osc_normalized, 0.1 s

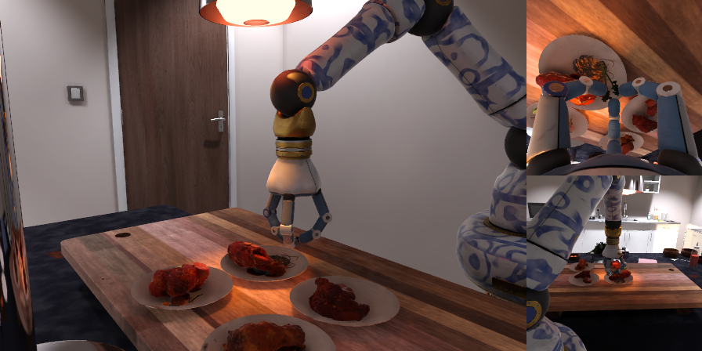R 509 -199 141, -2 1 -100, -10 100 1, 19, tips 0 -20 132, 14 8 132, -14 8 132. Camera 956 288 377, -60 -78 -18, -79 61 0

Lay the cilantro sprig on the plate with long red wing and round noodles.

[0.005, 0.018, 0.000, 0.001, -0.002, 0.014, 0.76, 0.000, 0.000, 0.000, 0.000, 0.000, 0.000, 0.000, 0.000, 0.000]
